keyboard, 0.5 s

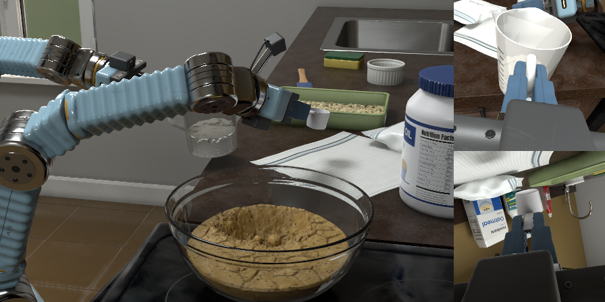R 115 359 1167, 63 39 67, -71 -6 70, 11. L -102 349 1231, 91 19 -37, -39 11 -91, 10. Camera 1380, 0 35 94, 100 1 0

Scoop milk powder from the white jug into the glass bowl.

R> a110 r26 s36 k4 e2 j7 x11 L> a56 f8 w25 i9 e10 l5 x10
